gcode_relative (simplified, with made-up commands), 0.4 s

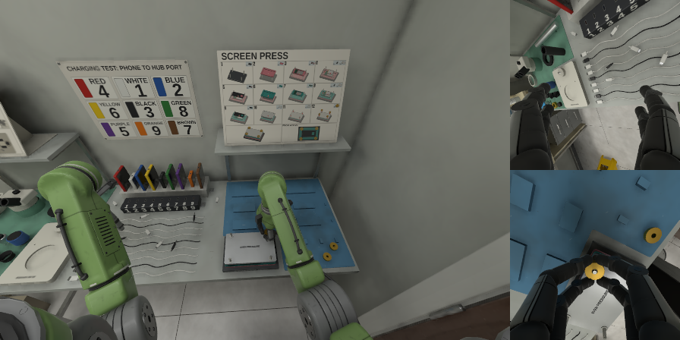R 484 -32 71, 0 0 -100, -84 -54 0, 3, tips 18 -10 145, 18 9 145, -18 9 145, -18 -9 145. L 417 505 223, 19 47 -86, -26 -82 -50, 126, tips 18 74 147, 18 -74 146, -18 -74 146, -18 74 147. Base. Camera 116 4 722, 74 3 -68, 4 -100 0

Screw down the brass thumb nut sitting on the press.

T1 G91 G1 X-0.1 Y0.1 Z-0.3 A-0.1 B0.1 C-48.1 S0.0
T1 M100 (thumb) 0.3 2.8 -2.2
T1 M100 (index) 0.0 -4.7 -3.1
T1 M100 (middle) 0.0 -5.5 -2.4
T1 M100 (ring) 0.0 5.3 -2.3
